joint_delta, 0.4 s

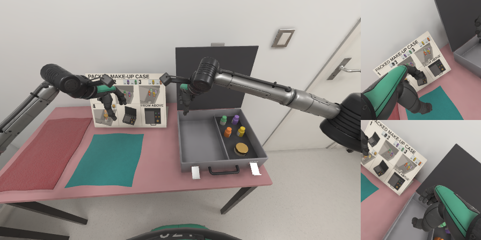R joints 76 37 -78 106 49 -73 65, 517 -41 251, -1 10 -99, 99 11 0, 50, tips 15 15 124, 21 79 125, 4 79 125, -12 80 122, -27 82 109. L joints 37 50 -29 111 50 -76 32, 517 220 251, -1 -13 -99, -99 11 -1, 74, tips 15 -2 124, 24 -91 126, 6 -91 125, -10 -40 66, -22 -39 60. Torso joints 353. Base. Head -3 44. Camera 96 -5 612, 69 -4 -72, -5 -100 0

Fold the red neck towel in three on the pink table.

R500500500501500499501500t500500500i500500500m500501500r500500500l500500500 L499501501501500500500499t500500500i500500500m500500500r500500500l500500500 B496606500 E500500
